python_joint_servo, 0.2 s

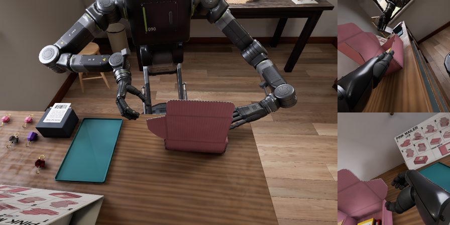R joints 55 52 -74 132 -4 -67 149, 487 -106 951, 56 70 -45, 79 -62 2, 47, tips 15 14 124, 21 77 125, 4 77 125, -12 79 122, -28 78 109. L joints 38 42 -25 68 105 -84 -86, 488 272 798, 6 -35 -93, -8 93 -36, 30, tips 56 -104 75, 27 -144 97, 4 -153 102, -18 -145 97, -40 -123 85. Torso joints 266. Base. Camera 977 -29 1454, -67 3 -74, 9 100 -4
right.servo_j([0.964, 0.910, -1.299, 2.303, -0.066, -1.178, 2.606])
right.gripper.move(0.047)
right.move_thumb(0.015, 0.014, 0.124)
right.move_index(0.021, 0.077, 0.125)
right.move_middle(0.004, 0.077, 0.125)
right.move_ring(-0.012, 0.079, 0.122)
right.move_little(-0.028, 0.078, 0.109)
left.servo_j([0.660, 0.738, -0.439, 1.187, 1.840, -1.460, -1.501])
left.gripper.move(0.030)
left.move_thumb(0.056, -0.104, 0.075)
left.move_index(0.027, -0.144, 0.097)
left.move_middle(0.004, -0.153, 0.102)
left.move_ring(-0.018, -0.145, 0.097)
left.move_little(-0.040, -0.123, 0.085)
torso.move(0.266)
base.move(0.000, 0.000, 0.000)

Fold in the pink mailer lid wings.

right.servo_j([0.830, 0.858, -1.188, 2.208, -0.252, -1.086, 2.788])
right.gripper.move(0.042)
right.move_thumb(0.015, 0.018, 0.124)
right.move_index(0.021, 0.075, 0.125)
right.move_middle(0.004, 0.076, 0.125)
right.move_ring(-0.012, 0.077, 0.122)
right.move_little(-0.027, 0.079, 0.109)
left.servo_j([0.665, 0.736, -0.465, 1.181, 1.800, -1.454, -1.479])
left.gripper.move(0.014)
left.move_index(0.027, -0.140, 0.102)
left.move_middle(0.004, -0.151, 0.104)
left.move_ring(-0.018, -0.135, 0.107)
